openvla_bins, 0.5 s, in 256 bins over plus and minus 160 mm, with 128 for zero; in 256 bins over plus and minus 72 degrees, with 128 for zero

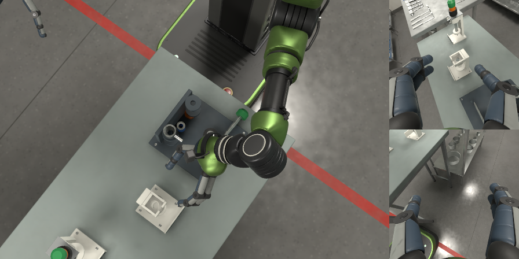R -478 -270 1253, -12 89 44, -99 -14 1, 126, tips 0 -75 146, 12 74 147, -12 74 147. L -35 121 1065, -63 58 51, -38 -81 45, 79, tips 0 49 146, 12 -48 147, -12 -48 147. Base. Camera 1309, 0 -21 -98

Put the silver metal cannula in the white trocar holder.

128 128 128 128 128 128 255 128 128 128 128 128 128 128 128 128 124 100 114 145 119 98 111 128 122 128 128 134 128 128 134 128 128 128 128
